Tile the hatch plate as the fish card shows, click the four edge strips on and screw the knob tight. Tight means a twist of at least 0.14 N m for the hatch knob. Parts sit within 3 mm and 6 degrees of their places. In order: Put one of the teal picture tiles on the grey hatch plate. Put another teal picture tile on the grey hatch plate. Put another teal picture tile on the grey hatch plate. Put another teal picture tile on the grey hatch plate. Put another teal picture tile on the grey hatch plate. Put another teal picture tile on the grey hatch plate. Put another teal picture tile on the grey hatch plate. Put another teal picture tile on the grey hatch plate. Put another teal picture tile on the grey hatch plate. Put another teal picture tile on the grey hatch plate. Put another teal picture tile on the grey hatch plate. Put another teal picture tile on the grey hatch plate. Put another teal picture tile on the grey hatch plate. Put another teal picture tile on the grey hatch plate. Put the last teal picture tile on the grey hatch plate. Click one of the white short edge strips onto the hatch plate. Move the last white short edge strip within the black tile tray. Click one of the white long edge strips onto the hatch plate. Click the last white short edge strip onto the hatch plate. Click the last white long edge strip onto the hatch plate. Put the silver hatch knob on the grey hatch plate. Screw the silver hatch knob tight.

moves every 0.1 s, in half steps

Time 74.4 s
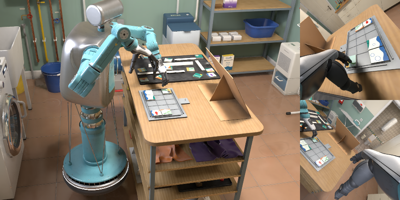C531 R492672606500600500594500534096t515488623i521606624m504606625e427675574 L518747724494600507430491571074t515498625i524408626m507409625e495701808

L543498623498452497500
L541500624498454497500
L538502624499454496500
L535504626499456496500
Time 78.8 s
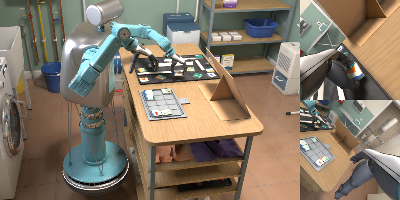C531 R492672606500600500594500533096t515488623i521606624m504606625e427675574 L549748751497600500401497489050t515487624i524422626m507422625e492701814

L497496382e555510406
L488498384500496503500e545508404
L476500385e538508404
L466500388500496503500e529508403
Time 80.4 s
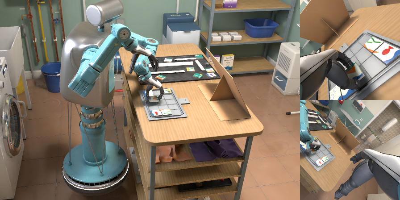C531 R492672606500600500594500533096t515488623i521606624m504606625e427675574 L507751675490599498402490481050t515487624i524422626m507422625e501700743

L487508490498500501500
L496502498
hold
hold
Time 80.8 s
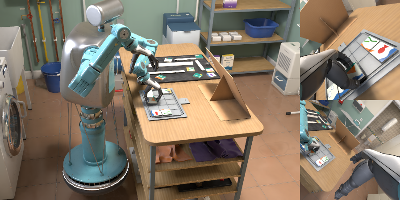C531 R492672606500600500594500533096t515488623i521606624m504606625e427675574 L505752674489599498402489481050t515487624i524422626m507422625e500701742

L500500500
L501502502500498500500
L504504502
L505508504
L504510502
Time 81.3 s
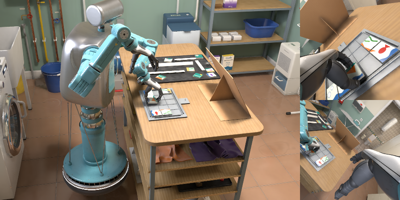C531 R492672606500600500594500533096t515488623i521606624m504606625e427675574 L506753674489599498403489480050t515487624i524422626m507422625e500701742

L500512500t502489499
L500512500
L500510500
hold
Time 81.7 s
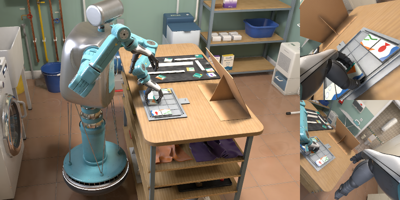C531 R492672606500600500594500533096t515488623i521606624m504606625e427675574 L506755674489599498403489480050t516487624i524422626m507422625e500702742

hold
hold
L500500500t500494500i500503500m500503500
L500502500t499500500i500501500m500501500
Lt500501500i500499500m500499500
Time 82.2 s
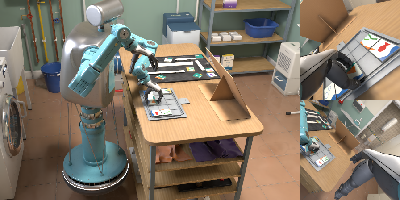C531 R492672606500600500594500533096t515488623i521606624m504606625e427675574 L506756674489599498403489480052t516488625i524422626m507421625e500703742

L500502500t500501500i500498500m500498500
L500498500t500502500i500497500m500497500
L500494500t500502500i500496500m500497500
L500486500t500508500i500490500m500492500
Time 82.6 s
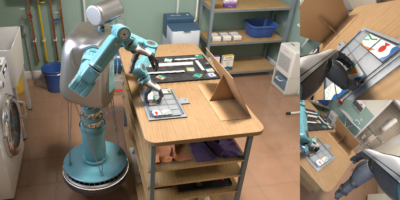C531 R492672606500600500594500533096t515488623i521606624m504606625e427675574 L506755674489599498403489480058t516491625i524418626m507418625e500702742

L502480503502498499500t500508500i500490500m500490500
L522476516502496499500
L545478534500492500500
L569482558500484500500
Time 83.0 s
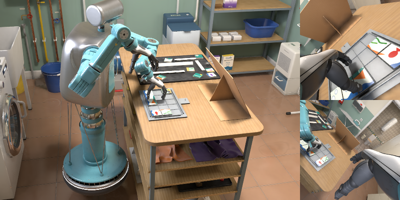C531 R492672606500600500594500533096t515488623i521606624m504606625e427675574 L512751679490599498404490476074t516498625i524409626m507409625e502700745

L582486579500480500500e523484570
L590488593500478497500e525466579
L589490601502476496500e520462580
L582494606502474499500e513474580
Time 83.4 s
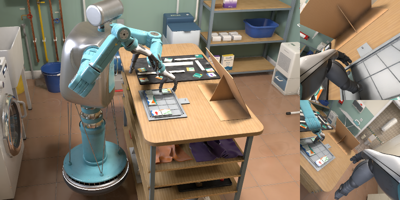C531 R492672606500600500594500533096t515488623i521606624m504606625e427675574 L531748698492600497409491460074t515498625i524409626m507409625e507695761

L577494609502474499500
L570496613500474497500
L563496618502472496500
L554498622503472498500e492492579
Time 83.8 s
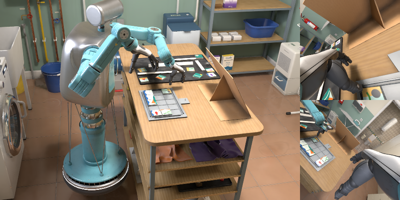C531 R492672606500600500594500533096t515488623i521606624m504606625e427675574 L545747722494600496418493443074t515498625i524409626m507409625e507693778

L547498625503472498500e487488580
L538498627503472498500e481492582
L530500630503474498500e476496581
L520500633503474498500e470496580
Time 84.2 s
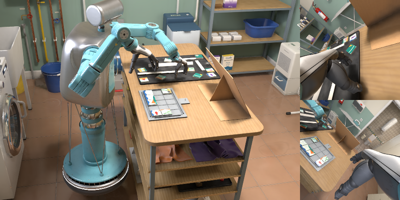C531 R492672606500600500594500533096t515488623i521606624m504606625e427675574 L553747749496600496431495428074t515498625i524409626m507409625e503692795

L511502632503472498500e465496579
L501502632502472499500e461496577
L495504634502474499500e455496576
L485502634503474498500e449496576
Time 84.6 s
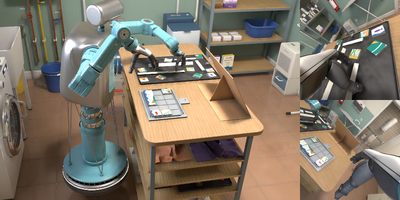C531 R492672606500600500594500533096t515488623i521606624m504606625e427675574 L553748777498600497446496416074t515498625i524409626m507409625e495691812

L479504631503474498500e446496571
L472506629503474500500e442496566
L466506628503476500500e437494562
L458508627504476499500e432494559
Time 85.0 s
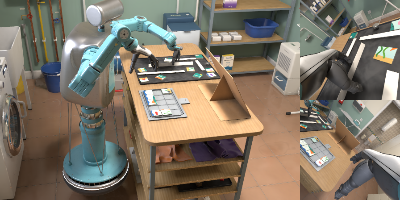C531 R492672606500600500594500533096t515488623i521606624m504606625e427675574 L547749804499600498462498407074t515498625i524409626m507409625e483690826

L454510622504476499500e432492553
L458512604502480499500e441494542
L464514582500484500500e448504531
L473514558503490500500
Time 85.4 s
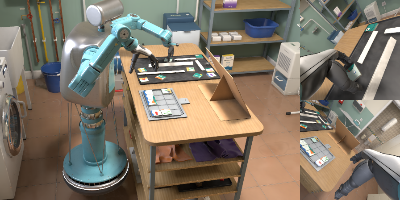C531 R492672606500600500594500533096t515488623i521606624m504606625e427675574 L538751825500600499475499403074t515498625i524409626m507409625e470689835

L482514536503494500500
L492508516
hold
hold
L502500499
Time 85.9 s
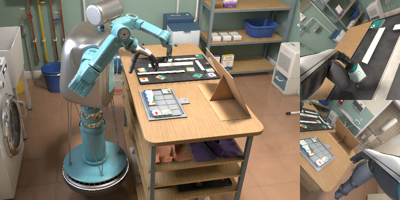C531 R492672606500600500594500533096t515488623i521606624m504606625e427675574 L536753828500600500477500403074t515498625i524409626m507409625e467690837

hold
L502508499t500495500i500504500m500506500
L501520502t500489500i500510500m500511500
L501526502t500489500i500510500m500512500
